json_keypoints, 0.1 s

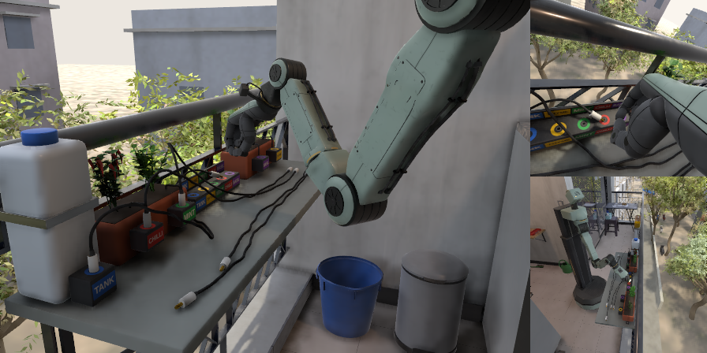R 672 -94 103, 9 24 -97, 97 -25 3, 0, tips 22 47 128, 25 63 130, 8 52 81, -13 48 73. Base. Camera -155 613 371, 68 -68 -28, -70 -71 0
{"arm": {"points": [661.3, -123.4, 218.9, 662.3, -91.9, 102.7, 681.7, -97.0, 103.2], "thumb": [21.7, 47.5, 127.9], "index": [25.2, 63.0, 130.1], "middle": [8.3, 52.5, 81.3], "ring": [-13.3, 48.5, 72.7]}, "base": [0.0, 0.0, 0.000]}

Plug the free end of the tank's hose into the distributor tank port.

{"arm": {"points": [655.7, -108.2, 217.3, 665.0, -84.6, 99.6, 684.4, -90.0, 101.8], "thumb": [21.7, 40.4, 128.9], "index": [24.2, 72.0, 131.1], "middle": [8.3, 52.5, 84.3], "ring": [-13.3, 48.5, 76.7]}}
